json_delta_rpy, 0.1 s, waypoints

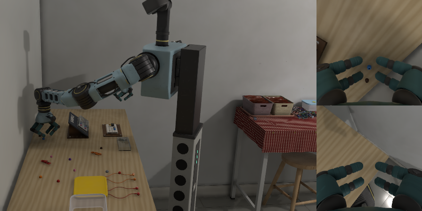R 412 -392 83, 39 -17 -91, -42 -91 0, 21, tips 19 -19 109, 19 18 109, -19 18 109, -19 -18 109. L 573 199 20, -4 1 -100, 46 89 0, 24, tips 19 20 109, 19 -20 109, -19 -20 109, -19 20 109. Base. Camera -456 1812 765, 26 -92 -29, -96 -29 6

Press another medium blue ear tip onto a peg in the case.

{"right": {"position": {"x": 0.4, "y": 0.2, "z": 0.3}, "rotation": {"roll": 0.1, "pitch": 0.5, "yaw": 0.6}, "thumb": {"thumb_x": 0.0, "thumb_y": 0.0, "thumb_z": -0.1}, "index": {"index_x": 0.0, "index_y": 0.1, "index_z": -0.1}, "middle": {"middle_x": 0.0, "middle_y": -0.4, "middle_z": -0.3}, "ring": {"ring_x": 0.0, "ring_y": -0.5, "ring_z": -0.1}}, "left": {"position": {"x": 0.1, "y": -1.0, "z": -0.2}, "rotation": {"roll": 0.2, "pitch": -0.1, "yaw": -1.0}, "thumb": {"thumb_x": 0.0, "thumb_y": 0.0, "thumb_z": -0.1}, "index": {"index_x": 0.0, "index_y": 0.4, "index_z": -0.1}, "middle": {"middle_x": 0.0, "middle_y": -0.6, "middle_z": 0.4}, "ring": {"ring_x": 0.0, "ring_y": 0.7, "ring_z": -0.2}}, "base": {"forward": 0.2, "left": -0.4, "turn_left": 0.0}}
